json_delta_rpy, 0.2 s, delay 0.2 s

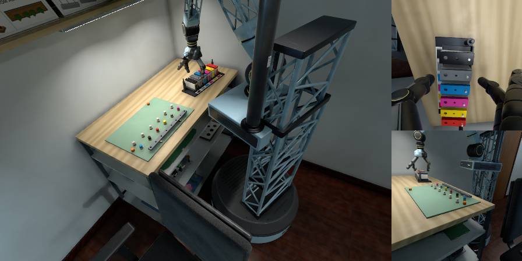R 604 -13 935, 0 1 -100, 98 20 0, 100, tips 0 -63 176, 30 121 161, 0 60 178, -30 120 162. Base. Camera -406 684 1606, 60 -38 -70, -61 -79 -9

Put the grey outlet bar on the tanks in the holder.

{}
